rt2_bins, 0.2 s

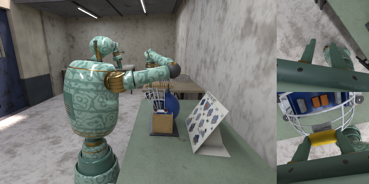R 421 -133 1087, 1 0 -100, -71 -71 -1, 57. L 466 355 1169, 25 -3 -97, -12 -99 0, 33. Base. Camera -361 -979 1327, 60 76 -26, 78 -62 -2

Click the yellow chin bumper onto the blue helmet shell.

0 130 127 125 127 129 126 146 128 128 128 128 128 128 178 128 128 128
